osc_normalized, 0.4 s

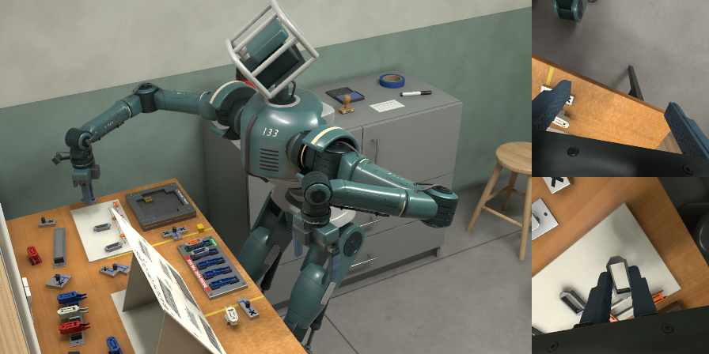R 474 -423 864, 1 0 -100, -61 -79 0, 21. L 255 389 977, 0 0 -100, 0 100 0, 110. Base. Camera 1107 1306 1942, -53 -68 -50, -78 62 -2

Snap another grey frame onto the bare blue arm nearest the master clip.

[-0.138, 0.496, 0.104, 0.002, 0.005, 0.121, 0.76, 0.000, 0.000, 0.000, 0.000, 0.000, 0.000, -1.00, 0.000, 0.000, 0.000]
